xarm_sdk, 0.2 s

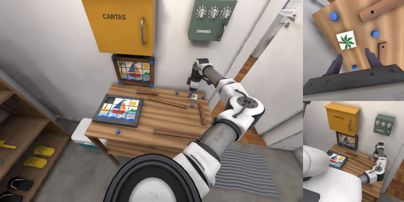R 827 -263 56, 1 1 -100, -96 29 -1, 66. Base. Camera 248 1 631, 65 1 -76, 2 -100 0
arm.set_servo_cartesian([826.6, -263.0, 55.9, -179.4, 1.0, -107.1])
arm.set_gripper_position(509)
base.move(0.0, 0.0, 0.0)

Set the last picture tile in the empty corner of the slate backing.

arm.set_servo_cartesian([831.1, -291.9, 47.9, -179.2, 0.7, -106.8])
